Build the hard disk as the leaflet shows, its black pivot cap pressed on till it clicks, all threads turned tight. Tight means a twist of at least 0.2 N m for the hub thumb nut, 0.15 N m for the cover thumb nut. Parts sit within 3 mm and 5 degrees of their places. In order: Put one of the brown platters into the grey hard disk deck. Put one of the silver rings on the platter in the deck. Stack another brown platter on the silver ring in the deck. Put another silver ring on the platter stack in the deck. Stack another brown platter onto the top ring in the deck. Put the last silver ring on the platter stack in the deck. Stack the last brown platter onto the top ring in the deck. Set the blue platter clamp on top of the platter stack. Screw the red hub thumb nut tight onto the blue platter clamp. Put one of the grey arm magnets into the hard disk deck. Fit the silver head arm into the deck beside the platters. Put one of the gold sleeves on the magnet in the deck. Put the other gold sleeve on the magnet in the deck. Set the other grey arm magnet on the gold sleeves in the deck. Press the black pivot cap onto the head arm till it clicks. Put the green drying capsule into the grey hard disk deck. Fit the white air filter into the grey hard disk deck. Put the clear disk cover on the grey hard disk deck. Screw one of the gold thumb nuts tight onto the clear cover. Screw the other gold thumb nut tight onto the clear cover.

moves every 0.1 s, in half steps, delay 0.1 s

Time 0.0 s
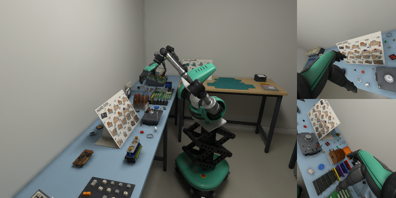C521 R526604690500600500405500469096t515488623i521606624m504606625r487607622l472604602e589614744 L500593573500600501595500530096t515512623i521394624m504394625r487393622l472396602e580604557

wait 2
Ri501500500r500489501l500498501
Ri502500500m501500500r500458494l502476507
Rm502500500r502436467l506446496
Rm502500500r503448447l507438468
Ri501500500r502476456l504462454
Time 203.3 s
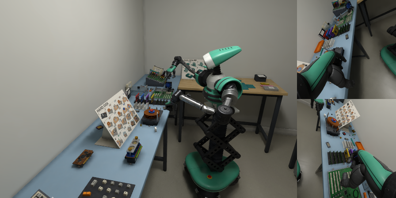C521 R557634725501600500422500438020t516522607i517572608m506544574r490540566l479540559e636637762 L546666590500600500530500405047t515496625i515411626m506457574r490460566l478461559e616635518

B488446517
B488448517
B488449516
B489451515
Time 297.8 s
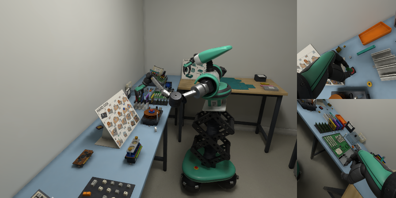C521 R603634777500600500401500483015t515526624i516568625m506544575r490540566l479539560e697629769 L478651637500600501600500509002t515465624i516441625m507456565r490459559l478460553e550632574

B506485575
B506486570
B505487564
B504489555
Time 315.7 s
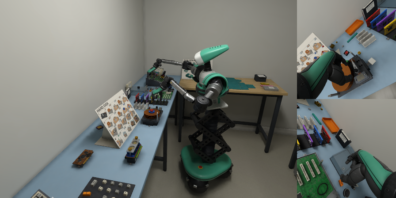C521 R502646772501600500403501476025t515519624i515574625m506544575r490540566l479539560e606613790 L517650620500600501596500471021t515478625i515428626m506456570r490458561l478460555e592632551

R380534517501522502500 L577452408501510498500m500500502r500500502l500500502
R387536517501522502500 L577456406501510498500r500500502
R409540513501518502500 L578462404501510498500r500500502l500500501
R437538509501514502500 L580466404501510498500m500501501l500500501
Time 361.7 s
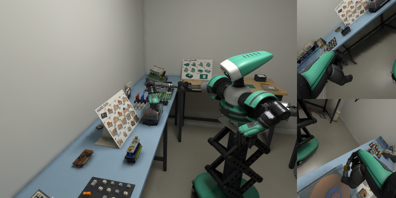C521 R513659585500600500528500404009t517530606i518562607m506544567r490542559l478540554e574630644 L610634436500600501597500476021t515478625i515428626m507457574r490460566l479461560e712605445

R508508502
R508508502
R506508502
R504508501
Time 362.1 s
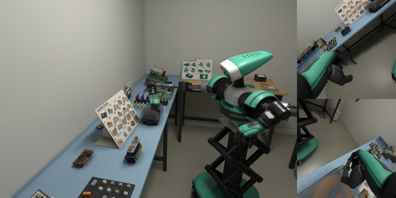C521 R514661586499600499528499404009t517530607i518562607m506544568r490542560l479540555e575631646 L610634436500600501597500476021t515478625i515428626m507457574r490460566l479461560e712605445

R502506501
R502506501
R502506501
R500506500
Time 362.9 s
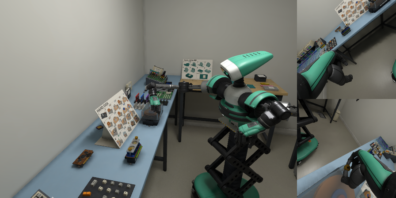C521 R515664586499600499528499404008t518530606i518562607m506544568r490542560l479540555e576632647 L610634436500600501597500476021t515478625i515428626m507457574r490460566l479461560e712605445

Rt499502499m500500499r500500499l500500499
hold
hold
Rm500500499
hold
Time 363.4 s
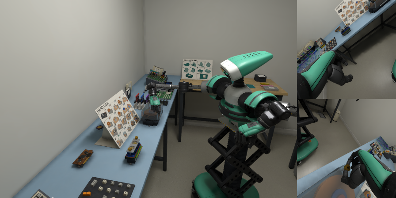C521 R515664586499600499528499404008t517530607i518562607m506544567r490542559l479540554e576632647 L610634436500600500597500476021t515478625i515428626m507457574r490460566l479461560e712605445

R498498499500514500500t500501499
R498498499500554500500m500500501
R500500500500592500500r500500501
R501498502499608502500i500498500l500500501
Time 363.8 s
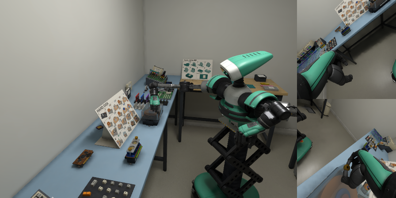C521 R514664586499600499502499400008t518530607i518562607m506544567r490542559l479540554e579632651 L610634436500600501597500476021t515478625i515428626m507457574r490460566l479461560e712605445

R502498501499610502500
R502498499498606501500i501497499
R502500499498602499500t500502498i501496498m500500499r500500499l500501499
R502500499500602500500t500503498m500500498r500500498l500501498e501490502
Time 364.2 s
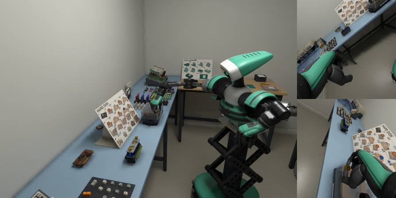C521 R514664586499600500430499429008t517530607i518562608m506544567r490542560l478540555e590629662 L610634436500600501597500476021t515478625i515428626m507457574r490460566l479461560e712605445

R501498498500606500500i501495498m500500497r500501497
R501498498500610500500l500501498
R501498498500612500500t501503498m500501498r499501498l500501498
R501498498502612501500m500501498r499501498
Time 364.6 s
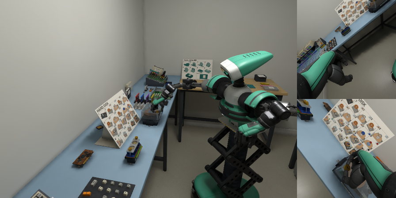C521 R515664587499600500400499499008t516530607i518562608m506544565r490543558l478541552e587629660 L610634436500600500597500476021t515478625i515428626m507457574r490460566l479461560e712605445

R501498498502610499500e435518417
R501498498502596499500
R501500496502578499500e455476439
R501500496502568499500e461426455
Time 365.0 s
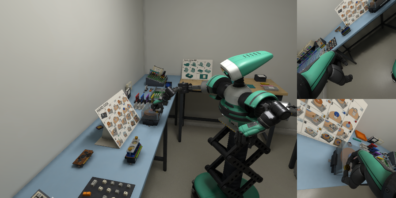C521 R515664586499600500425499566008t516531606i518563608m506545563r489543556l478542551e575633645 L610634436500600500597500476021t515478625i515428626m507457574r490460566l479461560e712605445

R501500496501572496500e464394452
R501500498501586496500e468392437
R500498500501598496500e475400422
R502498501503606497500e481422415
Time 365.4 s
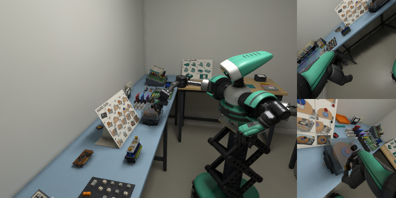C521 R515664586500600500473500596007t517531606i519562607m506545563r489543556l478542551e568615635 L610634436500600500597500476021t515478625i515428626m507457574r490460566l479461560e712605445

R502496501502596499500e488446426
R502496501501558498500
hold
Rt501501499i500496498
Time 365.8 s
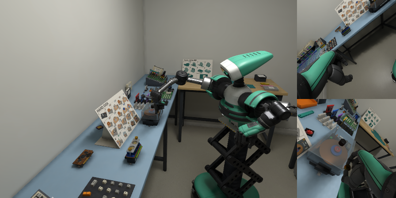C521 R515664586501600501528499596008t517531606i519562607m506545563r489543556l478542551e565603621 L610634436500600501597500476021t515478625i515428626m507457574r490460566l479461560e712605445

Rt501500500i500498499m500500501
Rr500500501
R502498499499500502500t499500500i500499500m500499500r500499500e501490498
R502500499499484502500t499500500i500501500m500500499r500500499e507474504
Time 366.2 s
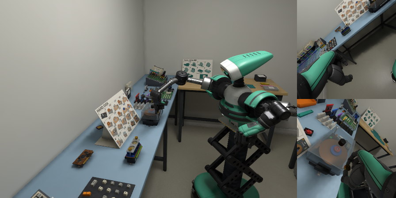C521 R515664586501600501527499596008t518530606i518562607m506545564r490543557l478542551e565604621 L610634436500600501597500476021t515478625i515428626m507457574r490460566l479461560e712605445

R502500501499442502500t499499500i500501500r500500499
R502498501498402499500t499498500i500502500e524470555
R502500501500384500500t499497501i500502500
R499498502499382502500t499495500i500504500
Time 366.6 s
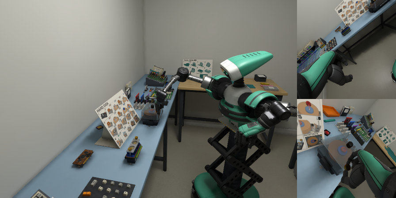C521 R515664586501600500478500598011t517529606i518565608m506545563r490543556l478542551e568598627 L610634436500600501597500476021t515478625i515428626m507457574r490460566l479461560e712605445

R499498502500382500500t500497500
R500498500500382500500m500499503r500499502l500500501
R500500500500382500500i499501500m500499507r500497503l501498503
R499498502498384501500m500498507r500498506l501498506e564534587
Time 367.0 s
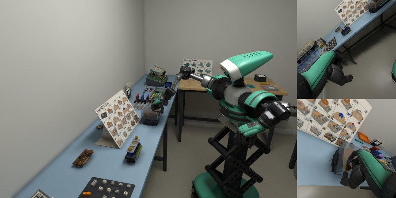C521 R515664586501600501411500545016t517525607i518568608m506545564r490542557l478542552e577599646 L610634436500600501597500476021t515478625i515428626m507457574r490460566l479461560e712605445

R498498501498390501500m500499507r500499504l500499503
R498498501498396499500m500500505l500500502
R498500501500404500500r500500502l500500502
R496500501498412501500m500500502e518514516
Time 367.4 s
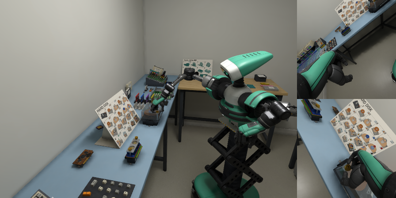C521 R515664586500600501406501467015t517525607i517568608m506543573r490541562l478540556e589606661 L610634436500600501597500476021t515478625i515428626m507457574r490460566l479461560e712605445

R496500501498416499500m500500501r500500502
R495498503498418499500r500500502l501500502
R498500501498416499500r500500502e479524488 Le502500501
R498500501500410500500r500500502e465536475 Le502500501
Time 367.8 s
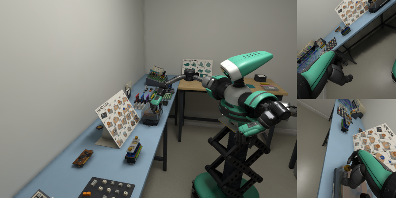C521 R514664586500600501443500418016t517525607i517568608m506543574r490540564l478540558e590609663 L610634436500600501597500476021t515478625i515428626m507457574r490460566l479461560e712605445

R498502501501398498500l500499501
R499502498501386498500
R501500496498382499500
R501500496500380500500
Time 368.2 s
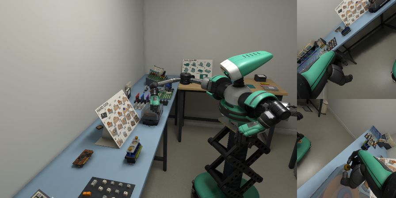C521 R514664586500600500517500401016t517525607i517569608m506543574r490540566l478539560e580614654 L610634436500600500597500476021t515478625i515428626m507457574r490460566l479461560e712605445

R501500498500380500500e436496390
R502498499502398499500
R500496500502444501500
hold
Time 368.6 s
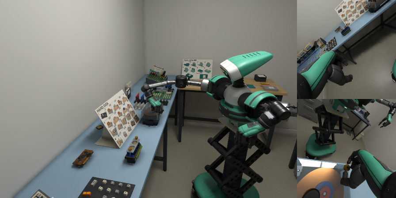C521 R515664585500600499581499441016t517526606i517569608m506543574r490540566l478539560e567615633 L610635436500600500597500476021t515478625i515428626m507457574r490460566l479461560e712605445

R501500504
hold
hold
hold
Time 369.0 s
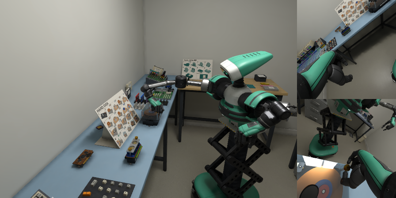C521 R515664585500600499582500443016t517526606i517569608m506543574r490540566l478539560e566615631 L610634436500600500597500476021t515478625i515428626m507457574r490460566l479461560e712605445

R499498502
R501498504
hold
hold
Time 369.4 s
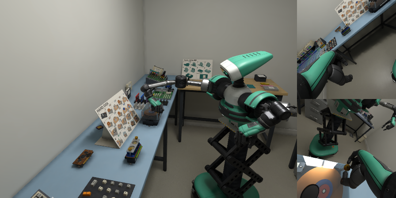C521 R515664586500600499582500443016t517526606i517569608m506543574r490540566l478539560e566614632 L610634436500600501597500476021t515478625i515428626m507457574r490460566l479461560e712605445

R500498500
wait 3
Rt501505500i501495500
hold
Ri500495500
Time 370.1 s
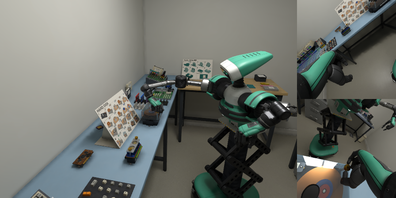C521 R515663586500600499582500443012t517528607i518566608m506543574r490540566l478539560e566614632 L610634436500600501597500476021t515478625i515428626m507457574r490460566l479461560e712605445

Rt500502500i500495500
Rt500497500i500499500
Rt500499499i501498499m500500499r500500499l501500499
R500500500t500503498i501496498m500500497r500500497l501500497
Rt500505498i501495497
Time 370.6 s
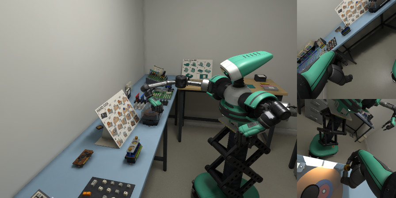C521 R515663586500600499582500443010t518528606i518563608m506543573r490540565l479539559e566614632 L610634436500600501597500476021t515478625i515428626m507457574r490460566l479461560e712605445

R499500502500526500500i500495497m500500497r500500497l501500497
R499500502500572500500t500506498i501492497m500500497r500500497l501501497e531496567
R499498502500606500500m500500497
R499498504500618500500m500500497r500500497l500500498
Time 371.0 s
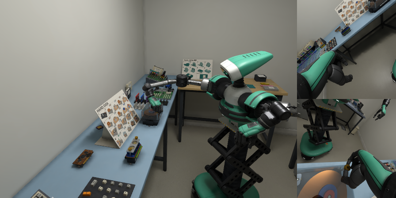C521 R515664586500600500559500419008t518530606i518563607m506544569r490540561l479540555e569614638 L610634436500600501597500476021t515478625i515428626m507457574r490460566l479461560e712605445

R499500504500620500500m500500497r500501497l500500498e569494593
R499500504499618502500m500500497l500500498
R499498502498610501500t501506498i501492497m500500497r500501498l500501498
R499498502498602501500
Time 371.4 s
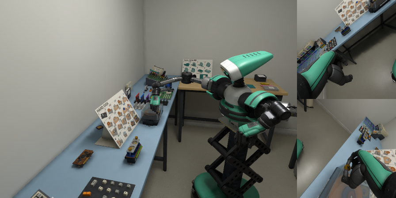C521 R515664586500600501477501403007t517531606i518562608m506544566r490541558l479540553e583613657 L610634436500600501597500476021t515478625i515428626m507457574r490460566l479461560e712605445

R499498502498594501500m500501498r500501498l500501499
R501498502499592502500
R501498502499592502500e507488506
R501498502499594502500m500501499r499501499l500501499
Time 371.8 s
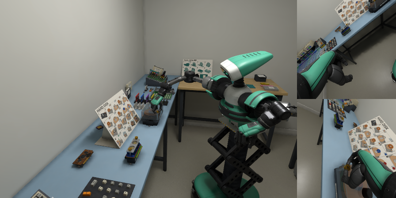C521 R515664587500600501420501441007t517531606i518562608m506544563r490542556l478541552e591613664 L610634436500600501597500476021t515478625i515428626m507457574r490460566l479461560e712605445

R501498502500600500500
R501498502500606500500
R502498501500612500500e441472439
R502498501500618500500
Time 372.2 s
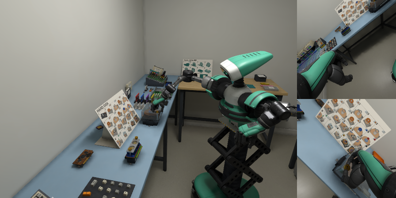C521 R515664587500600500401500511008t518531606i518562608m506545563r489543556l478542551e586610659 L610634436500600501597500476021t515478625i515428626m507457574r490460566l479461560e712605445

R502498501500620500500e436476413
R502500501500618500500
R502500501502618501500e450488406
R504500501502618499500e462464402
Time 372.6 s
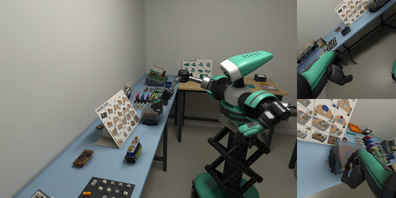C521 R515664586500600499445501584008t518531606i518562608m506545562r489543556l478542551e573605642 L610634436500600500597500476021t515478625i515428626m507457574r490460566l479461560e712605445

R504500501502618499500e471460404
R502498501502612501500e480476417
R502498501500570500500
hold
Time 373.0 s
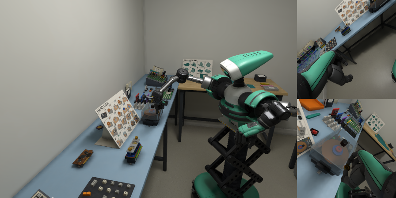C521 R515664586500600501524499597008t518531606i518562608m506545562r489543556l478542551e566599622 L610635436500600501597500476021t515478625i515428626m507457574r490460566l479461560e712604445

R504498501500504500500
hold
R502498501
hold
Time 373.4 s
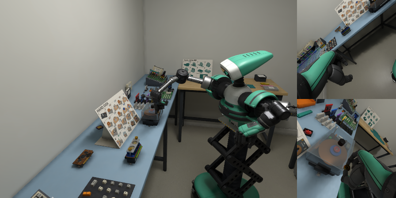C521 R515664586501600501528499596008t518531607i518561608m506545562r489543556l478542551e566600620 L610634436500600501597500476021t515478625i515428626m507457574r490460566l479461560e713604445

R502498501498498501500t499505498i501494497
Rt500502499i501498499
R502498501500488500500t500499500i500501500
R501500502500450500500t500498500i500501500e512478522
R501500502499408502500t500497500i500502500
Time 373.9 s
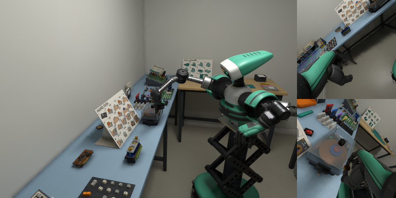C521 R515663586501600500525499597009t518530607i518563609m506545562r489543556l478542551e566599620 L610634436500600501597500476021t515478625i515428626m507457574r490460566l479461560e712604445

R501498502498386499500t500497500
R499496502498382499500t499495501i499506500m500499502r500499502l500499501e538488586
R499500502500382500500t499497500i499505499m500499505r501497503
R500500500499380502500m500499506r500498506l501498505
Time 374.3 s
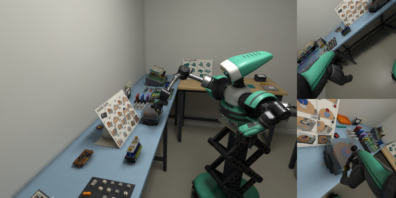C521 R515663587501600500452500588014t518526607i518565609m506545563r490542556l478542551e572595634 L610634436500600501597500476021t515478625i515428626m507457574r490460566l479461560e712605445

R500500500499382502500m500500506r500499504l501499503
R500498500498384501500m500500506r500500503l501499506
R498498501498388499500m500499505r500500502
R498498501500394500500i500499500r500500502l500499504
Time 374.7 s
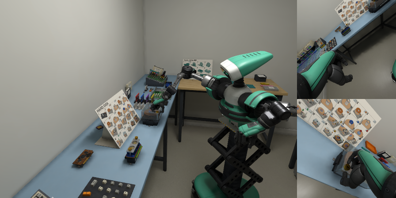C521 R515664587501600501402500519017t518525607i517569608m506544570r490540561l478540555e583601655 L610634436500600501597500476021t515478625i515428626m507457574r490460566l479461560e712605445

R498500501498402501500m500500502r500500502l500500502
R496500501498410501500r500500502
R495500503498416499500r500500502
R496498501498416499500r500500502
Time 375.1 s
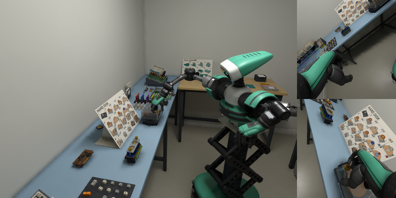C521 R515664587500600501415500448016t517525607i517568608m506544574r490540564l478539559e591608663 L610634436500600501597500476021t515478625i515428626m507457574r490460566l479461560e712605445

R498498501498414499500
R498500501500408500500e467526476 Le502500501
R498502499500396500500
R501504498500386500500
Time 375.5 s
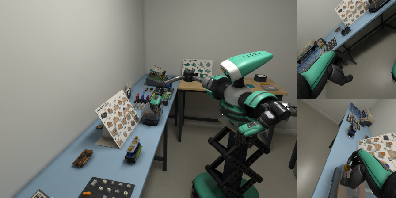C521 R514663587500600501463501407016t517525607i517568608m506544574r490540566l478539559e587611661 L610634436500600500597500476021t515478625i515428626m507457574r490460566l479461560e712605445

R499498496498382499500
R501498498501380498500
R501500498501380498500e436498390
R502500499500396500500
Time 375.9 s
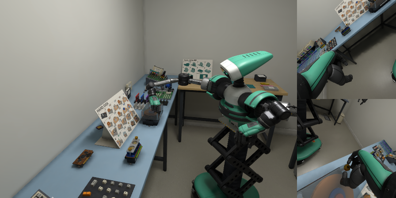C521 R514663586500600500546500411016t517525607i517568608m506544574r490540566l478539560e573614645 L610634436500600500597500476021t515478625i515428626m507457574r490460566l479461560e712605445

R501498498502440501500
Re492492477
R501498504502496501500
hold
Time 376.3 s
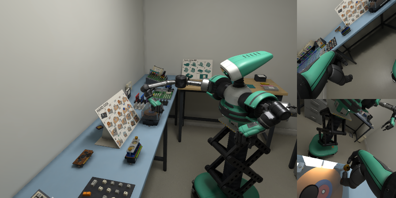C521 R515664585500600499582499443016t517525607i517568608m506544574r490540566l478539560e566614631 L610634436500600501597500476021t515478625i515428626m507457574r490460566l479461560e712605445

R500500500
Rt500504500i500496500
Rt500505500i501495500
Ri501495500
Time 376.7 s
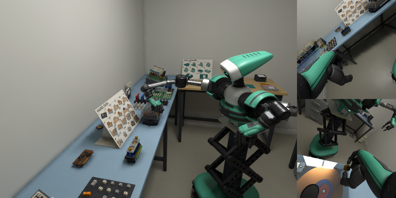C521 R515663586500600499583499444015t518525607i517568608m506544574r490540566l478539560e566613631 L610634436500600501597500476021t515478625i515428626m507457574r490460566l479461560e712605445

Rt500503500i501495500
Rt500499500i500495500
Rt500498499i500499499
Rt500501498i500497498m500500499r500500499l501500499
Rt500505498i501495497m500500497r500500497l501500497
